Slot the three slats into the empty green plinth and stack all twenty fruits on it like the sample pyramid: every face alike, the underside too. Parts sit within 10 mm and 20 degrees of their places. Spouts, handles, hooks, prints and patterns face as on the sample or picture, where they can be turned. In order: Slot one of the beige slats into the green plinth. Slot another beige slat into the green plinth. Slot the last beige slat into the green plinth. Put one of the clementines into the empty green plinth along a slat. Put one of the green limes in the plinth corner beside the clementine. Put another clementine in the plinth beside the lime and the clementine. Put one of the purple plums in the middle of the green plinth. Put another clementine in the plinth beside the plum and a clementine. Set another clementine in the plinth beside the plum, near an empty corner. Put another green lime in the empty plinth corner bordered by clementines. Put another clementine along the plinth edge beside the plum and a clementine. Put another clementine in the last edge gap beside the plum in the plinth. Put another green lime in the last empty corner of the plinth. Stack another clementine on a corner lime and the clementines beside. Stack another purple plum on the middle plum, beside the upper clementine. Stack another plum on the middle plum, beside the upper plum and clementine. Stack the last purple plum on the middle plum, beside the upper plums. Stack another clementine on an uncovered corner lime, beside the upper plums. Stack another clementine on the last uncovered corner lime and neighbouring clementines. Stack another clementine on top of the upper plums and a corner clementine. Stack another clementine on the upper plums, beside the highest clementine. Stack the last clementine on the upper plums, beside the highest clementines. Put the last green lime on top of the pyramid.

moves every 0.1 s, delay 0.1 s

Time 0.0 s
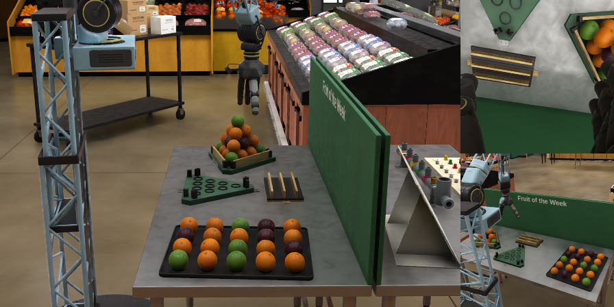C516 R517630868500600500486500599152t500408676i530590678m500590678r470590678e480458830

hold
B495500498
B482500492
B465501484
B453501477
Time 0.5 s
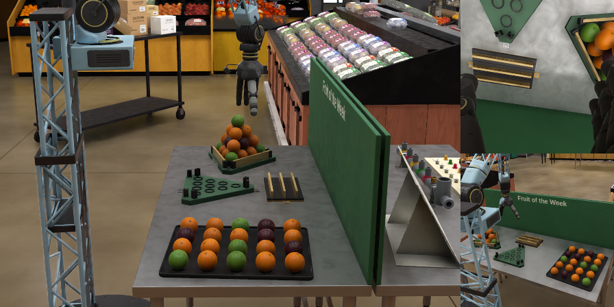C516 R514631866499600500487500599152t500408676i530590678m500590678r470590678e478458829

B450501477
R500500499 B455501480
R502501501 B468500485
hold
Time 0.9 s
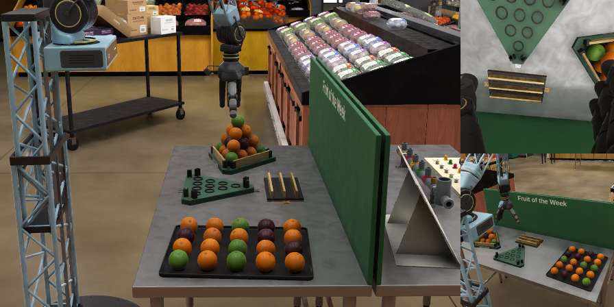C516 R496630854500600500494500600152t500408676i530590678m500590678r470590678e459457821

hold
hold
hold
hold
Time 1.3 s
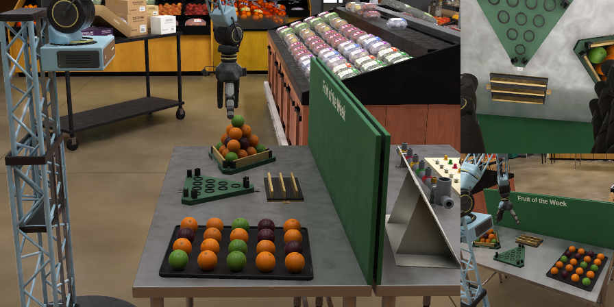C516 R495630853499600500494500600152t500408676i530590678m500590678r470590678e456458819

hold
hold
hold
hold
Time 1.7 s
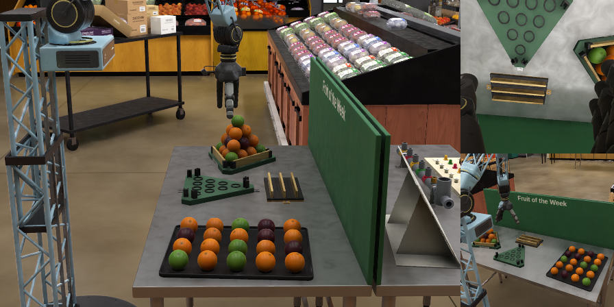C516 R495630853499600500494500600152t500408676i530590678m500590678r470590678e456457819

hold
hold
hold
hold
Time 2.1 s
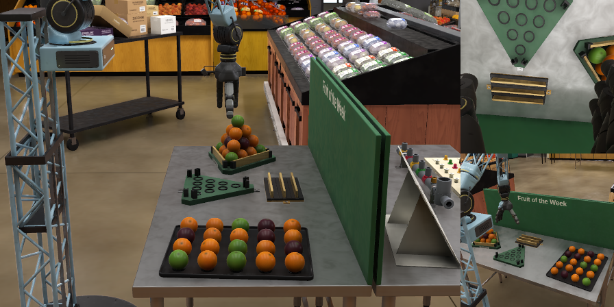C516 R495630853499600500494500600152t500408676i530590678m500590678r470590678e456457819

Re497501498
R500499500
Re495503496
Re495503496
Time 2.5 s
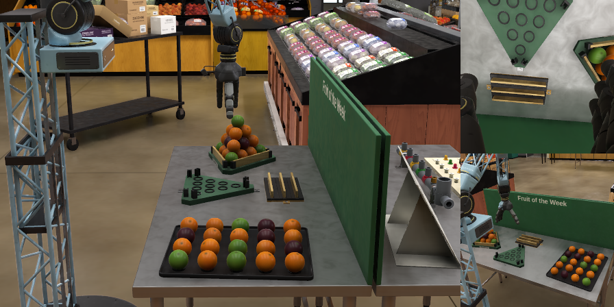C516 R495630853500600500494500600152t500408676i530590678m500590678r470590678e455458819

Re494505496
Re494504496
Re493504496
Re492505495
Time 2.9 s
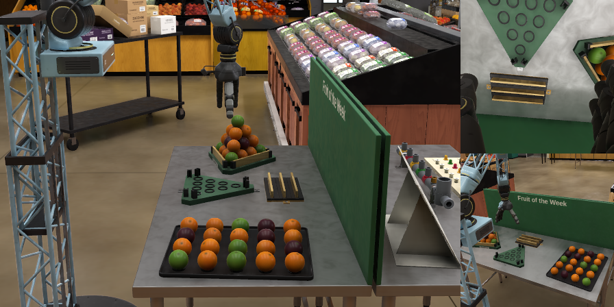C516 R495630853500600500494500600152t500408676i530590678m500590678r470590678e452460817

Re491506495
Re491506494
Re490506495
Re490507494
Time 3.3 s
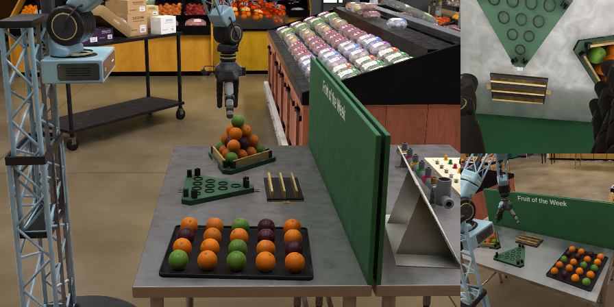C516 R495630853500600500494500600152t500408676i530590678m500590678r470590678e449461816

Re489508494
Re488508494
Re487509494
Re486510494
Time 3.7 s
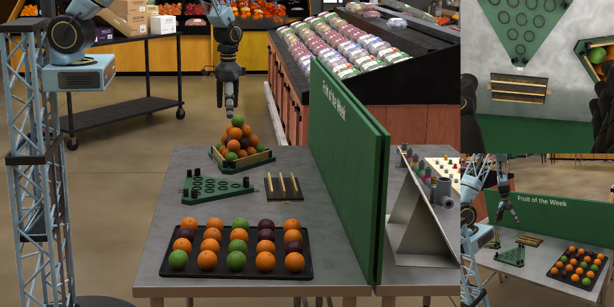C516 R495630853500600500494500600152t500408676i530590678m500590678r470590678e443465813

Re486510494
Re486511495
R500499500e485511495
Re485512495
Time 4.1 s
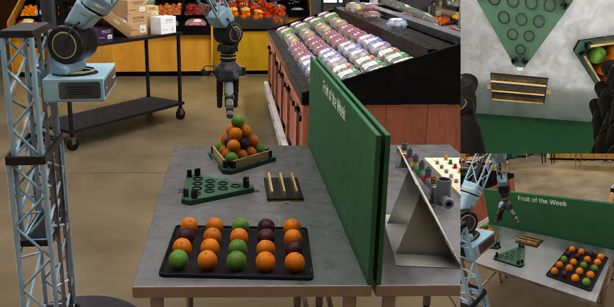C516 R495630853500600500494500600152t500408676i530590678m500590678r470590678e439468812

Re485512496
R500500500e485512496
Re485513497
Re485513497
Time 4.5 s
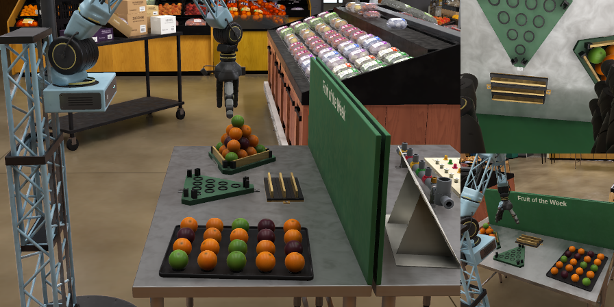C516 R495630853500600500494500600152t500408676i530590678m500590678r470590678e433473810

Re485513498
R500500500e485513498
Re486514498
Re486514498
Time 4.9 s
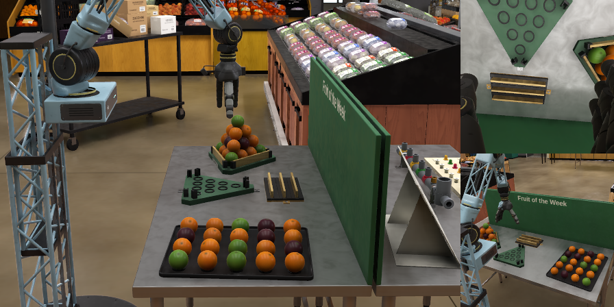C516 R495630853500600500494500600152t500408676i530590678m500590678r470590678e425480809

Re486514499
Re486514500
Re486514500
Re486514500
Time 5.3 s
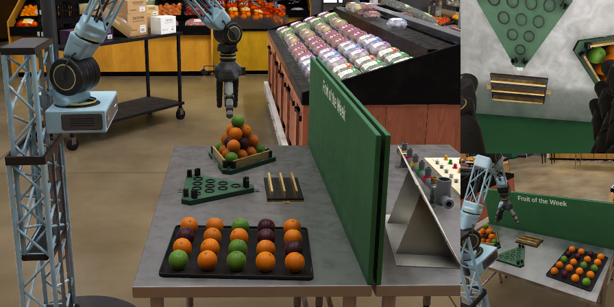C516 R495630853500600500494500600152t500408676i530590678m500590678r470590678e419485809

Re486515501
R500500500e486515501
Re486515501
Re486515501
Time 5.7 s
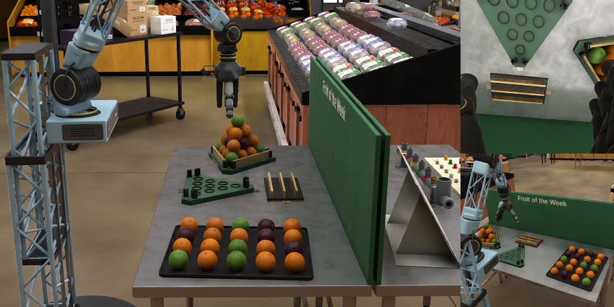C516 R495630853500600500494500600152t500408676i530590678m500590678r470590678e413491810

Re487516502
Re487516502
Re487516502
Re487517502
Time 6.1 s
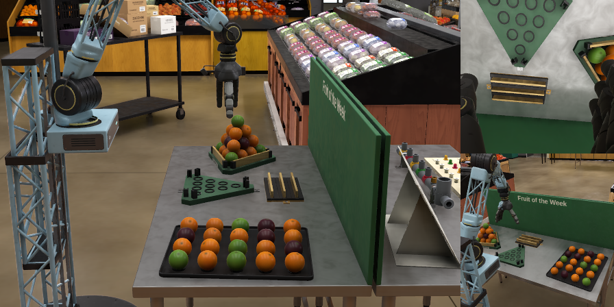C516 R495630853500600500494500600152t500408676i530590678m500590678r470590678e408497811

Re487517503
Re488517503
R499501500e488517503
Re488518503
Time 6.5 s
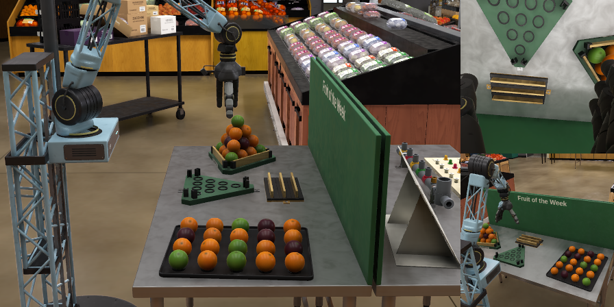C516 R495630853500600500494500600152t500408676i530590678m500590678r470590678e403504812

Re489518503
Re491516503
Re493514502
Re494512502
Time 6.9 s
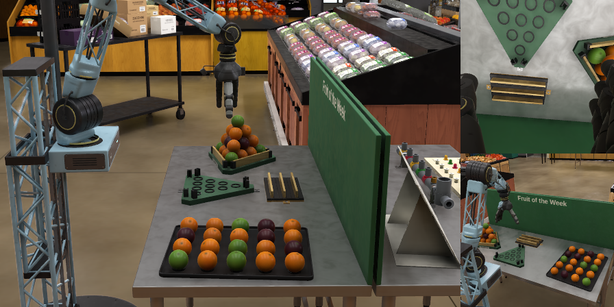C516 R495630853500600500494500600152t500408676i530590678m500590678r470590678e399511813

Re494512502
Re495511502
Re495510502
Re496508501
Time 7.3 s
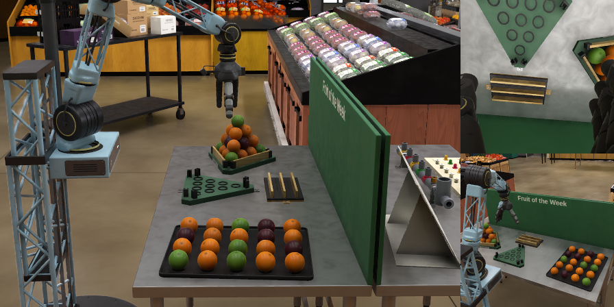C516 R495630853500600500494500600152t500408676i530590678m500590678r470590678e396515814

Re497508501
hold
Re498505501
hold
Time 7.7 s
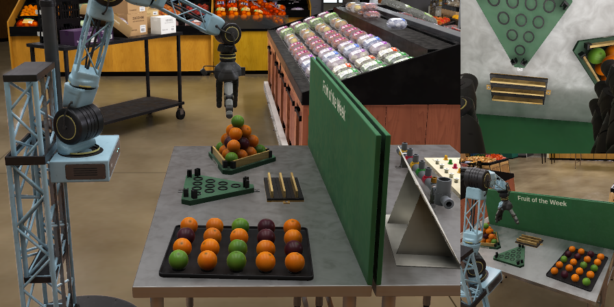C516 R495630853500600500494500600152t500408676i530590678m500590678r470590678e395517814

Re498505501
hold
R500501500
hold
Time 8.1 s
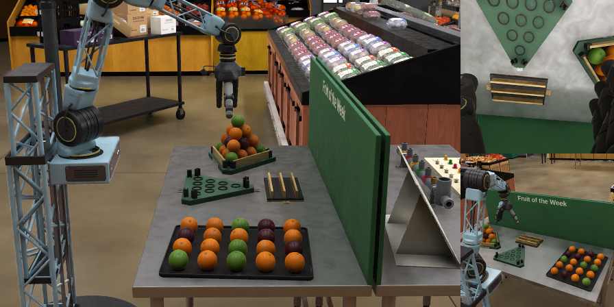C516 R495630853500600500494500600152t500408676i530590678m500590678r470590678e394519815

hold
R504502501t500502500i500498500m500498500r500498500
R509504502500502500500t500505500i500495500m500495500r500495500
R517508502501507500500t500508500i500492500m500492500r500492500
R523510503501513500500t500510500i500490500m500490500r500490500
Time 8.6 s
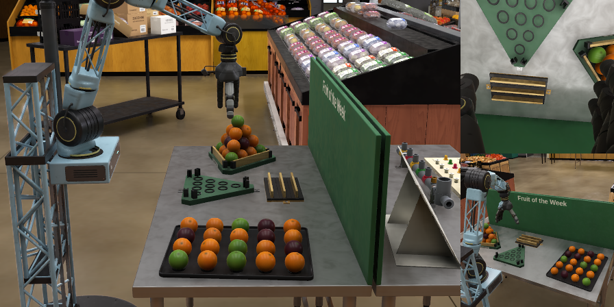C516 R497631854499600500496500600152t500411676i530586679m500586679r470586679e399520813

R524509503500517500500t500510499i500490499m500490499r500490499
R522509503500520500500t500509499i500489499m500489499r500489499
R520508502500520500500t500507500i500490500m500490500r500490500
R520508502500520499500t500506500i500490500m500490500r500490500
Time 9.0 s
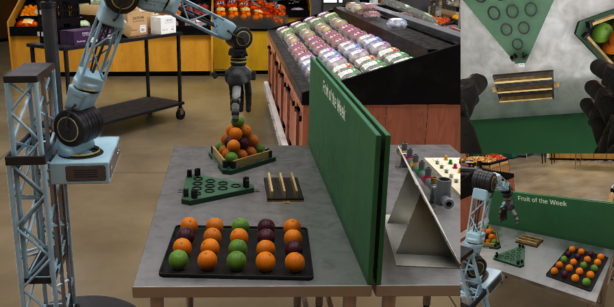C516 R506635855499600500517500599129t500422676i530574678m500574678r470574678e407523813

R520508503500520499500t500506500i500489500m500489500r500489500
R520508503500521499500t500507500i500488500m500488500r500488500
R520508503500520500500t500508499i500488500m500488500r500488500
R521508502500520500500t500509499i500488500m500488500r500488500
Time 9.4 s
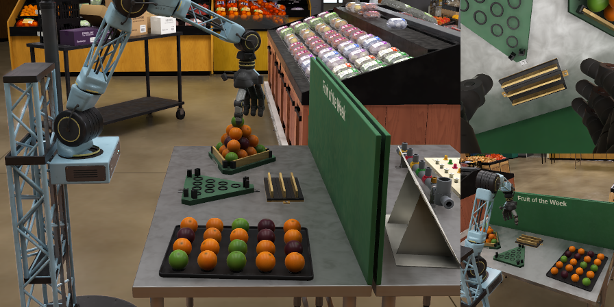C516 R515638856500600500548500588107t500430676i530560678m500560678r470560678e417527814

R520508502500520500500t500509500i500489500m500489500r500489500
R519508503500520499500t500510500i500489500m500489500r500489500
R520508503500520499500t500510500i500488500m500488500r500488500
R521508503500520499500t500511500i500488500m500488500r500488500
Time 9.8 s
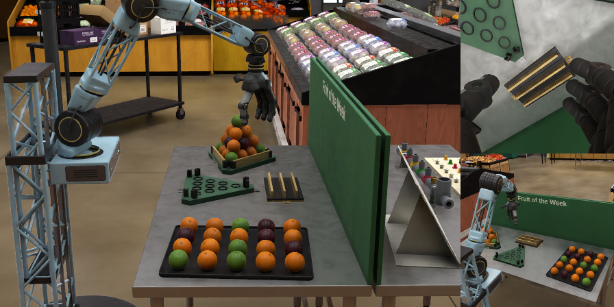C516 R523642856499600500571500571083t500440676i530546678m500546678r470546678e424531816

R520508503501520500500t500511500i500495500m500495500r500495500
R520508503501520500500t500511500i500495500m500495500r500495500
R520508502500520500500t500511500
R520508503500520499500t500512500
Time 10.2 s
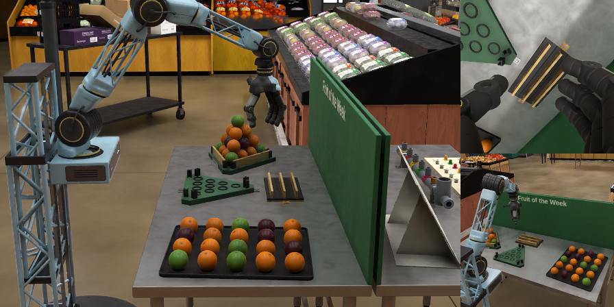C516 R531645857499600501588500548063t500452676i530538678m500538678r470538678e431535819

R520508503500520499500t500503500i500498500m500498500r500498500
R520508503500520499500t500508498i500494499m500494499r500494499
R521508503500520500500t500502500i500499500m500499500r500499500
R522509503500520500500t500503500i500499500m500499500r500499500
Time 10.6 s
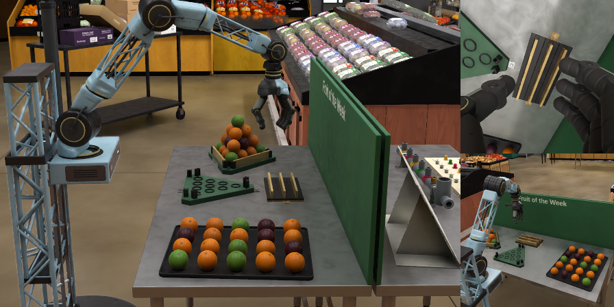C516 R539648858500600501598500521050t500460675i530534678m500534678r470534678e438540822

R526511503500516500500i500502500m500502500r500502500
R530512504500512499500i500502500m500502500r500502500e525522506
R530512504t500501500
R524510503500502499500
